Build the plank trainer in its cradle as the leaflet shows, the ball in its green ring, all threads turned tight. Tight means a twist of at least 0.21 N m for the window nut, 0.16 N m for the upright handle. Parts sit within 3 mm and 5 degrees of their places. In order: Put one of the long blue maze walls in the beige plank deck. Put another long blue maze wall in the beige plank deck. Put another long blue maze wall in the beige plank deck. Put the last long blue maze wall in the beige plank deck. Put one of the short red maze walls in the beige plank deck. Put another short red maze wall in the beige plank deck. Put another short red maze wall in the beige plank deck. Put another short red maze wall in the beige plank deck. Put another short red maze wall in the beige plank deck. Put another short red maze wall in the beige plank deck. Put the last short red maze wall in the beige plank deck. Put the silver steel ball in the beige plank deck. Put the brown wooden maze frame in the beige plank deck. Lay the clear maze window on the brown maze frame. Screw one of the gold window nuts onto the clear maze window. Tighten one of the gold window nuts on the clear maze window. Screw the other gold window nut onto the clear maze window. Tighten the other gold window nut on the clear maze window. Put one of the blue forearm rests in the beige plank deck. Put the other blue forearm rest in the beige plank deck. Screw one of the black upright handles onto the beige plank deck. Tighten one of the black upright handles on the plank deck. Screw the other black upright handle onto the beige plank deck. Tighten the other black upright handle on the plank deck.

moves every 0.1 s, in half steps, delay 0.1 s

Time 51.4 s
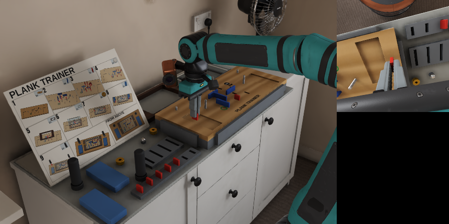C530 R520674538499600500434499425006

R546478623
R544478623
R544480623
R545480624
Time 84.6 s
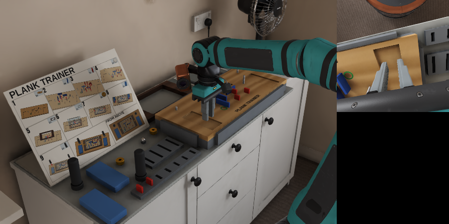C530 R529680538501600501434501425020

R421510393
R423510395
R421510393
R422510393
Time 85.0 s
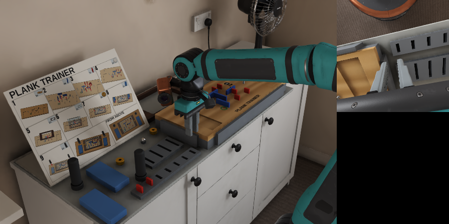C530 R514682519501600501434501424020

R421512394
R421512394
R421512393
R421510394
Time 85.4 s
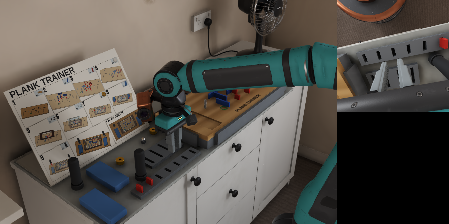C530 R500684500501600501434501424020

R425512398
R436516412
R453520435
R473516463
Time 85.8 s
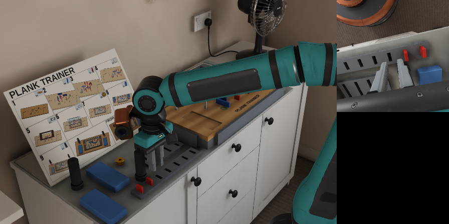C530 R486687481501600501435501424020

hold
hold
hold
hold
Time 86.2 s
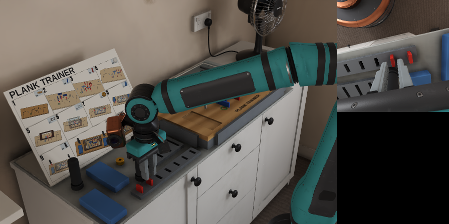C530 R483689478501600500434501424020

hold
R503498500
hold
hold
hold
